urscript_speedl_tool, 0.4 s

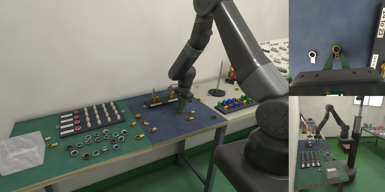R 191 544 847, -8 100 -4, -48 0 88, 24. Base. Camera 1358, -2 47 88, 100 3 0

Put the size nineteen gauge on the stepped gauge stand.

speedl(in_tool([0.000, 0.000, 0.000, 0.00, 0.00, 0.00]), a=5)
rq_move(255)
set_base([0.000, 0.000, 0.000])
